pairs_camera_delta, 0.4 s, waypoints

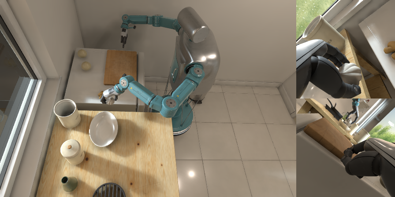R -219 -473 1733, -17 86 49, -8 48 -87, 0, tips 32 78 95, 28 106 124, 5 40 64. L -245 10 1275, -11 53 84, 97 -15 21, 50, tips 16 -14 125, 21 -78 125, 4 -79 125. Camera 2086, 11 -54 -84

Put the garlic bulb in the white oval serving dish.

R: position x=+0 y=+0 z=+0 thumb thumb_x=+0 thumb_y=+0 thumb_z=+0 index index_x=+1 index_y=+4 index_z=-2 middle middle_x=+0 middle_y=+1 middle_z=+0 | L: position x=-22 y=+135 z=-76 rotation rx=+1.0 ry=-5.3 rz=-7.6 grip=-15 thumb thumb_x=+1 thumb_y=-13 thumb_z=-1 index index_x=+0 index_y=+8 index_z=-1 middle middle_x=+0 middle_y=+4 middle_z=-1
